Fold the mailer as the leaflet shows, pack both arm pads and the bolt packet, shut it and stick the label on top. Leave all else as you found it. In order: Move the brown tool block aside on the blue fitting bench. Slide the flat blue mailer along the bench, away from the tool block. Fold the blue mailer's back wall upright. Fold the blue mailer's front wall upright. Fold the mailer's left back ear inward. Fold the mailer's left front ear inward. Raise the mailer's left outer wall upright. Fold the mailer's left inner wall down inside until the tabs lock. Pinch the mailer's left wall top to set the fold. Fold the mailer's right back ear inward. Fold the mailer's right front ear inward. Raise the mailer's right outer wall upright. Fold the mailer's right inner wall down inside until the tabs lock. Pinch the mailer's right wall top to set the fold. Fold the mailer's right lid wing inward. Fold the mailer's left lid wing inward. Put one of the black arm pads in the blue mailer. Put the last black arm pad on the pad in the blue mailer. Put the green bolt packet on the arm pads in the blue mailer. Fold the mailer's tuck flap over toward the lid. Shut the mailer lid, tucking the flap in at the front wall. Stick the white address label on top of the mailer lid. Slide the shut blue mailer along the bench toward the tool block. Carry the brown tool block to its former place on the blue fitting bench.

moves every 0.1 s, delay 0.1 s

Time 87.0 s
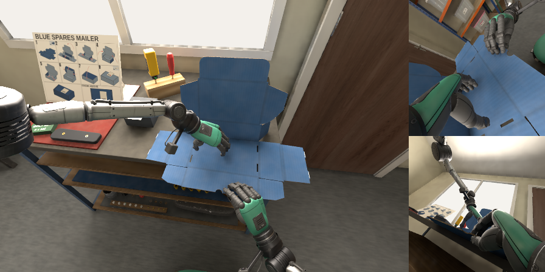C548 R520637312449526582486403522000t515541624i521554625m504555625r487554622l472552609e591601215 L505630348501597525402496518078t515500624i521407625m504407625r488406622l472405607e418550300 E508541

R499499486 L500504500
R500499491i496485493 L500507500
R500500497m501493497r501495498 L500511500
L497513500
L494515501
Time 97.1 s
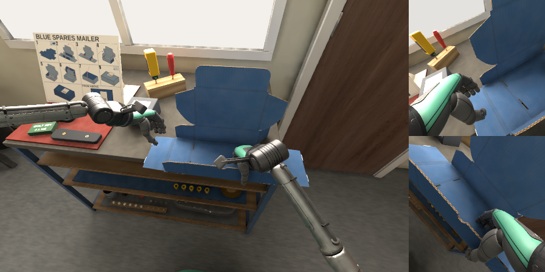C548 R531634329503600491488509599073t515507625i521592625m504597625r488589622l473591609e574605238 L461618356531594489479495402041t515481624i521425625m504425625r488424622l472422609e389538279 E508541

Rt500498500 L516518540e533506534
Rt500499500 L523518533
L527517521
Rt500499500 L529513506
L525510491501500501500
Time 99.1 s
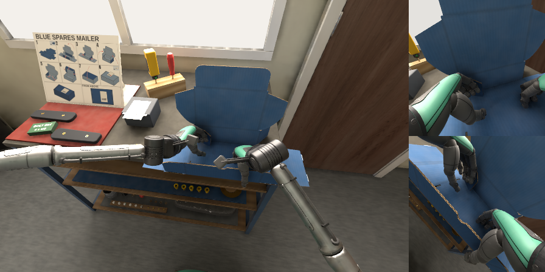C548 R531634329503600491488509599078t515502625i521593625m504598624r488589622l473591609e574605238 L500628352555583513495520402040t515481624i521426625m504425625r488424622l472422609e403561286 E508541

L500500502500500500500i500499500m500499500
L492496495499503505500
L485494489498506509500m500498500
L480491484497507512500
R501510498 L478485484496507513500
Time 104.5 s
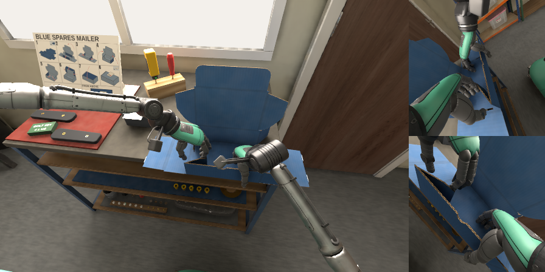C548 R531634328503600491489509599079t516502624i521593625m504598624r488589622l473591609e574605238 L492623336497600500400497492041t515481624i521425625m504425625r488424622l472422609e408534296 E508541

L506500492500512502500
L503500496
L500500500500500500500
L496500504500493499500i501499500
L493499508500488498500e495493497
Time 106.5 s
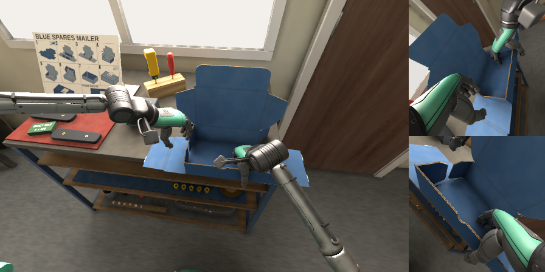C548 R531634328503600491489509599079t516502624i521593625m504598624r488589622l473591609e574605238 L480609342501600508419505442042t515481624i521425625m504425625r488424622l472422609e393531283 E508541

L482506487504490494500
L476507482505486492500
L475507482506485491500
L474509482507485491500
L476510482508486491500
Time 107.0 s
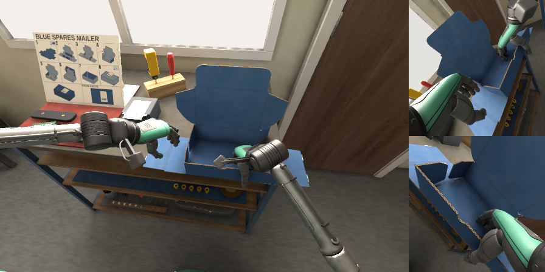C548 R531634328503600491489509599078t516502624i521593625m504598624r488589622l473591609e574605238 L471611334511598517434520428042t515481624i521425625m504425625r488424622l472422609e384537270 E508541

L478512483509487491500
L481514484510487492500
L484517486511489493500
L487518488513490493500
L489520488514491493500
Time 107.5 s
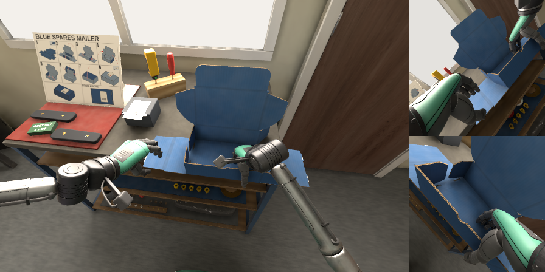C548 R531634328503600491489509599079t516502624i521593625m504598624r488589622l473591609e574605238 L460618326518591537455541421042t515481624i521425625m504425625r488424622l472422609e377542253 E508541

L490521488515491493500
L491522489515491493500
L491523489515491493500
L492524491515492493500
L493525493516492494500
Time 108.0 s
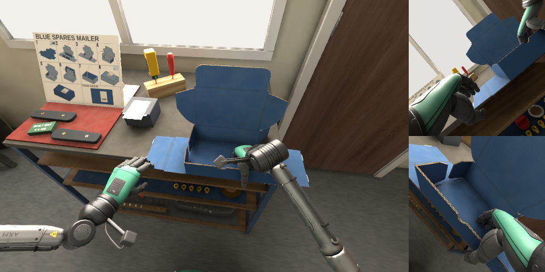C548 R531634328503600491489509599079t516502624i521593625m504598624r488589622l473591609e574605238 L455629321521575563474566429042t515481624i521425625m504425625r488424622l472422609e379549257 E508541

L494526497517492495500
L494527501517492496500
L495529505517493496500
L497529507517493496500
L498528511516493497500
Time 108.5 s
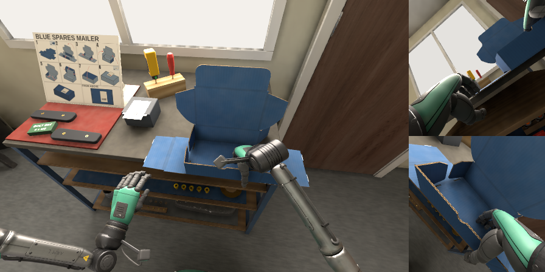C548 R531634328503600491489509599079t516502624i521593625m504598624r488589622l473591609e574605238 L452642321518551584489586451042t515481624i521425625m504425625r488424622l472422609e391568267 E508541

L499525516515494497500
L501517522510496498500e526527499
L503507526
L501493525498499501500
L499481520495500501500
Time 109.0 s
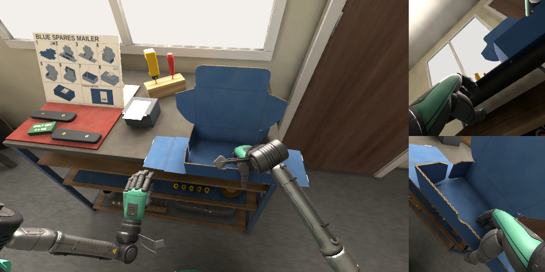C548 R531634328503600491489509599079t516502624i521593625m504598624r488589622l473591609e574605238 L452650331513534593496594467042t515481624i521425625m504425625r488424622l472422609e405585269 E508541

L496471512491502500500
L497466506486504498500
L499466502483506496500
L503467500483507496500
L507468500483508495500
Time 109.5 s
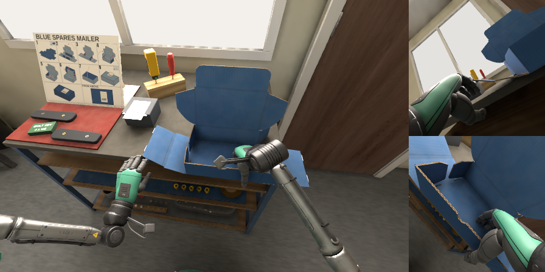C548 R531634329503600491489509599079t516502624i521593625m504598624r488589622l473591609e574605238 L451635335520552583496585447041t515481624i521425625m504425625r488424622l472422609e391569268 E508541

L511468499483508494500
L514468499483507494500i501499500
L516468499484507495500
L518470499484508496500
L519473499484510497500
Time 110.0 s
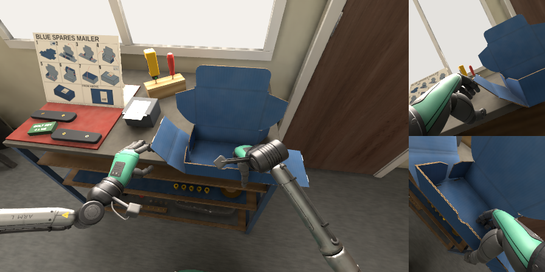C548 R531634329503600491489509599079t516502624i521593625m504598624r488589622l473591609e574605238 L458620333535571561495566425041t515481624i521425625m504425625r488424622l472422609e380551259 E508541

L519477500484511499500i500499500
L519480501485512501500
L520482501486513503500
L520485502488514504500
L518488503490515505500
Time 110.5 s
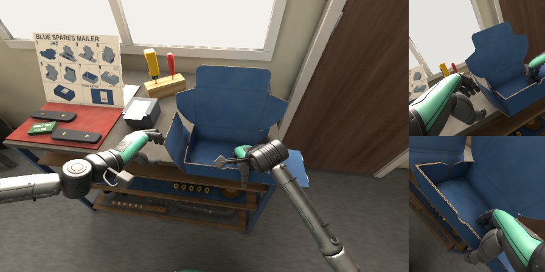C548 R531634329503600491489509599079t516502624i521593625m504598624r488589622l473591609e574605238 L469609332543584532477544413041t515481624i521425625m504425625r488424622l472422609e378543255 E508541

L516490504493516505500
L515492505495517505500
L514495506497517505500
L513497506499517505500e508485523
L511499505500516504500e509480523
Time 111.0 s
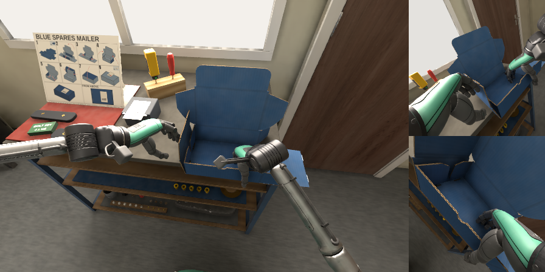C548 R531634329503600491489509599079t516502624i521593625m504598624r488589622l473591609e574605238 L476605333542590511450533420041t515481624i521425625m504425625r488424622l472422609e380541261 E508541

L508499506501514504500
L505500506502512503500e510481519
L504500506502510503500e508491513
L505501505502509502500e504504507
L506501505502510502500e503510506
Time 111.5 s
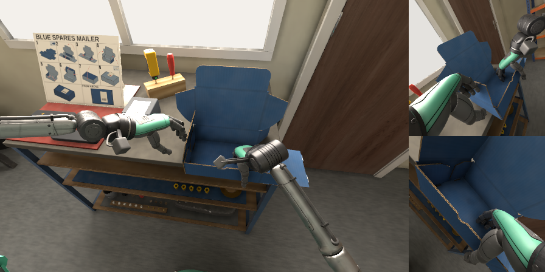C548 R531634329503600491489509599079t516502624i521593625m504598624r488589622l473591609e574605238 L480605335538592504431531434041t515481624i521425625m504425625r488424622l472422609e384532271 E508541

L507502506502512502500
L509503508503516501500i500498500
L510504509504518501500
L511505509505518500500
L511506510506518500500i500496501
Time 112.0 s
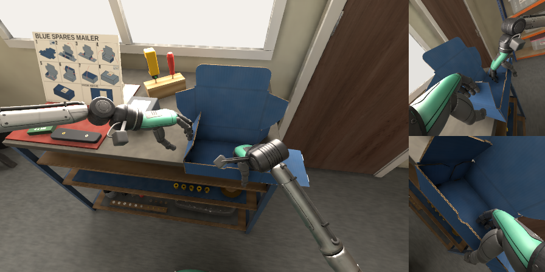C548 R531633328503600491489509599079t516502624i521593625m504598624r488589622l473591609e574605238 L483605338536593500416532456040t515481624i521427625m504425625r488424622l472422609e387539276 E508541

L510508511506518500500
L510510511506518500500i500495501
L510512511506518500500
L509514510506518500500
L508516510505518501500
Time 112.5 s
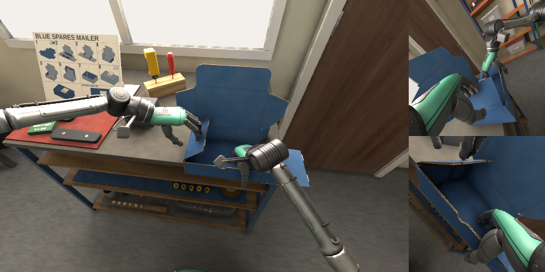C548 R531633328503600491489509599079t516502624i521593625m504598624r488589622l473591609e574605238 L488610343536593498407536489042t515481624i521424626m504425625r488424622l472422609e395547284 E508541

L507516509504516501500
L506515508503513501500
L504510506502508501500
Li500502500
L501502501501501501500i500503500
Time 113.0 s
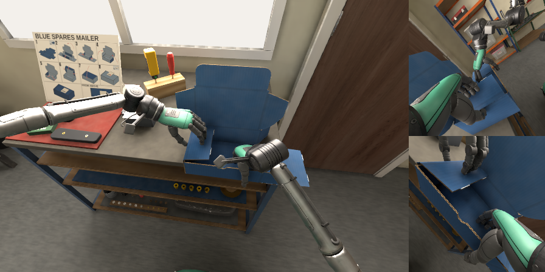C548 R531633328503600491489509599079t516502624i521593625m504598624r488589622l473591609e574605238 L491616346535594495407535512043t515482624i521422626m504425625r488424622l472422609e405553292 E508541

hold
Li500503500m500501501r500502500l500503500
L500505501500499505500i500506500m500504501r500506500l500505500
L501510501501499510500m500505500
L501515501502500514500t500489499i500506499m500504499
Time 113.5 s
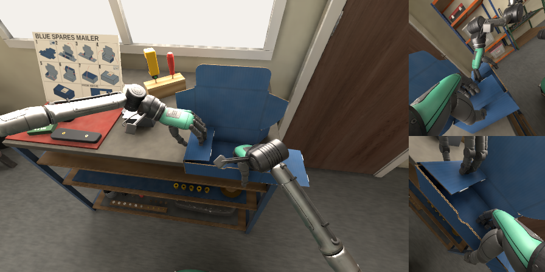C548 R531633328503600491489509599079t516502624i521593625m504598624r488589622l473591609e574605238 L491617346531595496406531513040t515482624i521428626m504425626r488428622l472426609e406552292 E508541

L501517501502500517500t501477495i500510497m500506498r500503500l500504500
L502519501502500517500t502470491i499514496m500507497
L503519501502500514500t502479494i499511497m500506498
L505520500502500512500t502483496i499510498m500505499r500503500l500503500
L506520499501500510500t501490499i500503500m500501501
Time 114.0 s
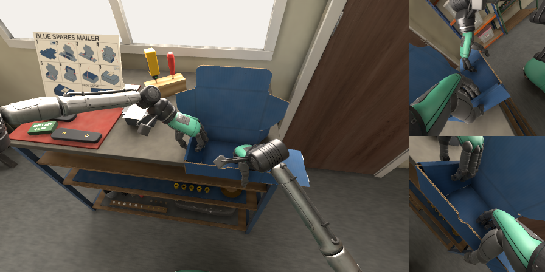C548 R531633329503600491489509599079t515502625i520593625m503598624r488589622l473591609e574605238 L490625347505600500401505513020t515471622i520437623m504433623r488432622l472430609e411548297 E508541

L506515499500500507500t501494499i500499501m500498501
Lt500497500i501497501m500497501
L503503500500500500500t500498500i500497501m500497501
Lt500499500i500497501m500498501
Lt500499500m500498501
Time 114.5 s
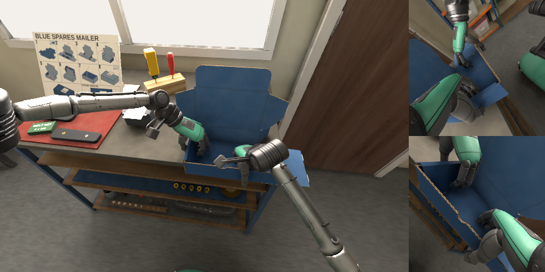C548 R531633328503600491489509599079t515502625i521593625m504598624r488589622l473591609e574605238 L490629346496600501401496513028t515475624i521434625m504431625r488434622l472432609e415548299 E508541

Lt500499500i500498500
Lt500495499i500502499r500501499
L502501500t501484496i500508498m500503499r500502499
Lt503472491i500513496m500507497r500504499
L502501500t503469489i500514496m500507497
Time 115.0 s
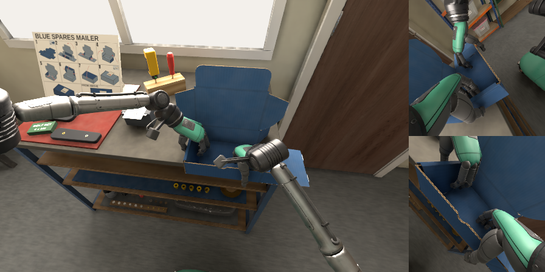C548 R531633328503600491489509599078t515502625i521593625m504598624r488589622l473591609e574605238 L490629346496600501401496513027t515475624i521435625m504431625r488435621l472432609e415548299 E508541

Lt503469488i500513496m500507498r500503499l500501500
L502500500t503470489i499513496r500503499l500503500
L501499500
L500498500
L500497500r500503499
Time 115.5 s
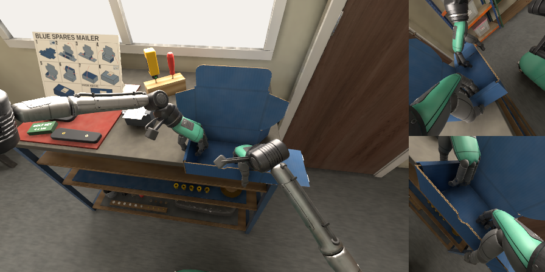C548 R531633328503600491489509599078t515502625i521593625m503598624r488589622l473591609e574605238 L490629346497600501401496513019t515471624i520437624m504436623r488437621l472435609e414548298 E508541

L499496500
L499496501t504473489i500514495m500505498
L498496502
L498496502t503472489i500517495m500508498r500504499l500503500
hold
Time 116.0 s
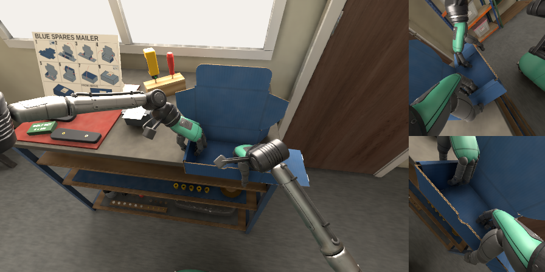C548 R531633328503600491488509599078t515502624i521592625m504598624r488589622l473591609e574605238 L488629346497600501401497513016t515467623i521437624m504436624r488437621l472435609e413548298 E508541

L500499501i499517495m501509498r500504499l500503500
L501503501t503474489i499517494m501508497r501504499l500503500
L501506501
L502508500t503474489m500506498r500503499l500503500
L502509500m500505499r499500500e504501501
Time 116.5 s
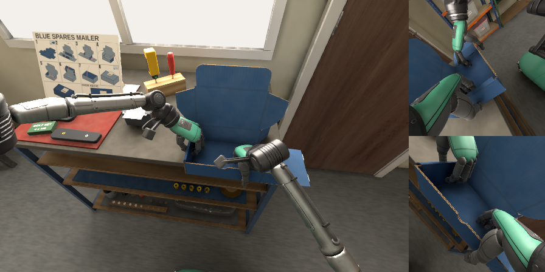C548 R531633328503600491489509599078t515502624i521593625m503598624r488589622l473591609e574605238 L488630347497600501401497513004t515463622i521444624m505443622r488442620l472440609e413548298 E508541

L502509500
Li499511496r500500501
hold
hold
Lt503475489r500502500
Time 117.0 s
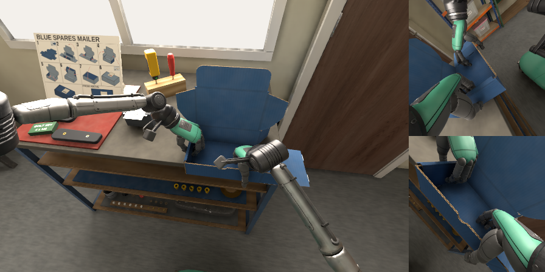C548 R531634329503600491489509599079t515502624i521593625m503598624r488589622l473591609e574605238 L488631347497600501401497513004t515463622i520445624m504444623r488442621l472442609e414548299 E508541

Lt502476490
L502506500t501488496i500505498m500502499r500501500
L502504500t500500499i500499500m500499500r500499500
L502503500t500501500r500498500l500499500
Lt500501500i500498500m500498500r500497500l500498500
L501495499t500500499i500497500m500497500r500497500l500497500
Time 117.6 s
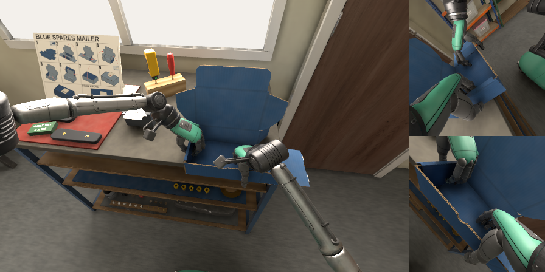C548 R531634329503600491489509599078t515502624i521592625m503598624r488589622l473591609e574605238 L488631347497600501401497513008t515466623i520444624m504443623r488442621l472442609e414548298 E508541

L500483499t500501499i500496500m500496500r500496500l500496500
L500473500t500504500i500493501m500494501r500493500l500492500
L500469501t500506501i500493501m500494502r500494501l500491500
L499468501t500505502m500495502e494483499
L498468501i500497501
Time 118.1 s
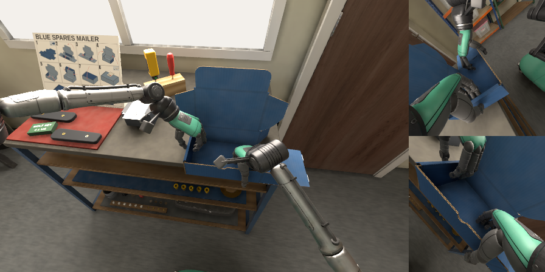C548 R531634329503600491488509599078t515502625i521592625m504598624r488589622l473591609e574605238 L488621346497600501401497513020t515471623i521436624m504436624r488434621l472433609e411544297 E508541

L493477501500503501500m500498501r500499500
L486491501500505502500l501500500
L486503502500505502500
L493509501i500499500
L497513501
